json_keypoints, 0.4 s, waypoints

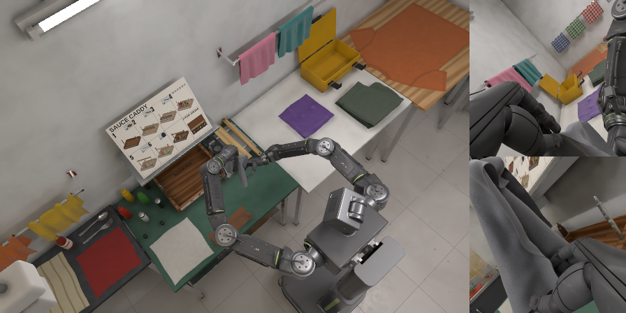R 601 69 217, -41 90 -14, 91 42 1, 27, tips 13 20 105, 17 60 106, 3 58 106, -10 60 102, -23 62 92. L 639 70 392, 12 -46 -88, -23 85 -47, 0, tips 12 -25 104, 18 -37 103, 3 -36 105, -11 -38 103, -23 -40 92. Base. Camera -64 469 1821, 43 -23 -87, -63 -77 -10
{"right": {"points": [650.2, -39.4, 234.9, 579.7, 59.0, 217.3, 622.4, 78.4, 217.7], "thumb": [12.8, 19.6, 104.6], "index": [17.4, 59.7, 105.9], "middle": [3.1, 58.4, 105.6], "ring": [-10.3, 59.5, 102.2], "little": [-23.4, 61.8, 92.0]}, "left": {"points": [623.9, 124.7, 497.3, 636.3, 78.4, 386.8, 640.9, 61.4, 396.3], "thumb": [12.2, -25.1, 104.0], "index": [17.6, -36.5, 103.5], "middle": [3.4, -36.3, 104.5], "ring": [-10.8, -38.5, 102.6], "little": [-23.2, -39.9, 91.7]}, "base": [0.0, 0.0, 0.000]}

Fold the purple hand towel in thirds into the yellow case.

{"right": {"points": [650.3, -39.3, 234.9, 586.6, 62.2, 217.4, 615.6, 75.4, 217.7], "thumb": [12.9, 26.1, 104.6], "index": [17.4, 49.3, 105.7], "middle": [3.1, 49.0, 105.7], "ring": [-10.3, 51.7, 102.3], "little": [-23.5, 53.5, 92.0]}, "left": {"points": [624.0, 124.7, 497.3, 636.3, 78.4, 386.8, 641.0, 61.4, 396.3], "thumb": [14.3, -39.6, 99.9], "index": [16.5, -30.4, 100.8], "middle": [4.0, -34.2, 102.7], "ring": [-10.7, -39.2, 102.5], "little": [-22.7, -40.1, 91.5]}, "base": [0.0, -0.2, 0.000]}
